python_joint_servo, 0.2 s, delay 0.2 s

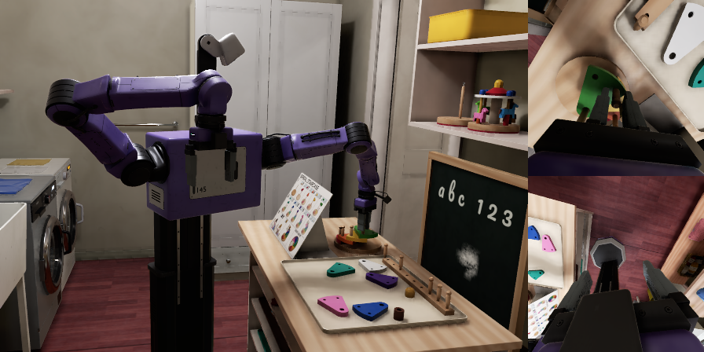R joints 151 47 61 114 -10 -115 95, 386 -174 1259, 0 0 -100, 0 -100 0, 94. L joints 112 44 -69 91 88 -64 83, 103 707 912, -1 -1 -100, 19 -98 0, 26. Torso joints 830. Base. Camera 1365 -740 1505, -79 58 -21, 59 81 3
right.servo_j([2.639, 0.828, 1.062, 1.985, -0.166, -2.001, 1.656])
right.gripper.move(0.094)
left.servo_j([1.960, 0.767, -1.211, 1.596, 1.530, -1.112, 1.440])
left.gripper.move(0.026)
torso.move(0.830)
base.move(0.000, 0.000, 0.000)

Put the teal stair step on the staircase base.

right.servo_j([2.636, 0.827, 1.062, 1.985, -0.170, -1.998, 1.654])
left.servo_j([2.023, 0.558, -1.317, 1.782, 1.505, -1.210, 1.906])
